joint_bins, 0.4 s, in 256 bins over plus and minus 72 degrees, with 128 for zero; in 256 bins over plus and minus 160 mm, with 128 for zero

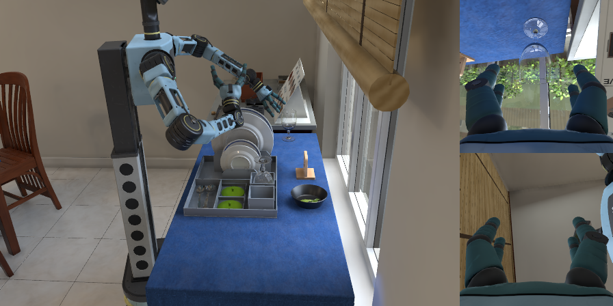R joints 24 57 -61 121 25 59 -57, 341 -56 1214, 4 71 70, -100 6 0, 110, tips 19 -63 131, 19 63 131, -19 63 131, -19 -63 131. L joints 78 59 -108 87 -102 17 98, 613 281 921, 63 -32 -71, 45 89 0, 112, tips 19 64 131, 19 -64 131, -19 -64 131, -19 64 131. Torso joints 782. Base. Camera 194 -1646 1591, 8 90 -42, 99 -10 -4

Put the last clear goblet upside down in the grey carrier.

128 128 128 128 128 128 128 252 128 128 128 128 128 128 128 128 128 128 128 128 126 123 128 122 129 126 128 254 128 128 128 128 128 128 128 128 128 128 128 128 128 128 128 128
